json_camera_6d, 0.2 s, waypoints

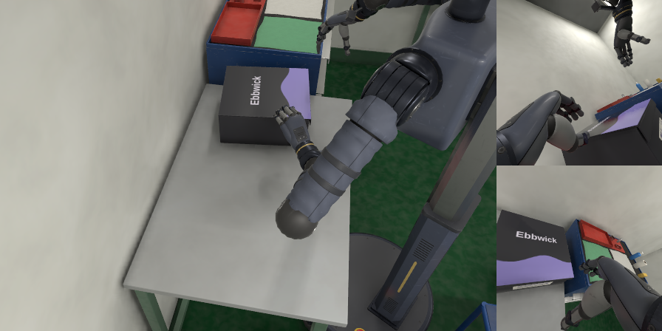R 287 -403 1390, 0 68 73, -75 -48 45, 96, tips 15 -9 124, 21 103 125, 4 103 125, -13 103 122, -28 102 104. L 128 -151 1329, -29 -34 89, 26 87 42, 30, tips 15 -25 124, 21 -69 125, 4 -69 125, -13 -69 122, -28 -72 109. Base. Camera 1055, 0 -68 -74
{"right": {"position": [0.287, -0.403, 1.390], "rotation": [-0.658, 0.554, -0.510, -0.753, -0.482, 0.448], "gripper": 0.096, "thumb": [0.015, -0.009, 0.124], "index": [0.021, 0.103, 0.125], "middle": [0.004, 0.103, 0.125], "ring": [-0.013, 0.103, 0.122], "little": [-0.028, 0.102, 0.104]}, "left": {"position": [0.128, -0.151, 1.329], "rotation": [0.920, -0.355, 0.167, 0.260, 0.870, 0.420], "gripper": 0.030, "thumb": [0.015, -0.025, 0.124], "index": [0.021, -0.069, 0.125], "middle": [0.004, -0.069, 0.125], "ring": [-0.013, -0.069, 0.122], "little": [-0.028, -0.072, 0.109]}, "base": [0.000, 0.000, 0.000]}

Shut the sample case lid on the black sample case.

{"right": {"position": [0.287, -0.403, 1.390], "rotation": [-0.658, 0.554, -0.510, -0.753, -0.482, 0.448], "gripper": 0.096, "thumb": [0.015, -0.009, 0.124], "index": [0.021, 0.104, 0.125], "middle": [0.004, 0.103, 0.125], "ring": [-0.013, 0.103, 0.122], "little": [-0.028, 0.102, 0.104]}, "left": {"position": [0.127, -0.143, 1.312], "rotation": [0.920, -0.356, 0.166, 0.260, 0.869, 0.422], "gripper": 0.030, "thumb": [0.015, -0.024, 0.125], "index": [0.021, -0.069, 0.125], "middle": [0.004, -0.069, 0.125], "ring": [-0.013, -0.069, 0.122], "little": [-0.027, -0.072, 0.109]}, "base": [0.000, 0.000, 0.000]}
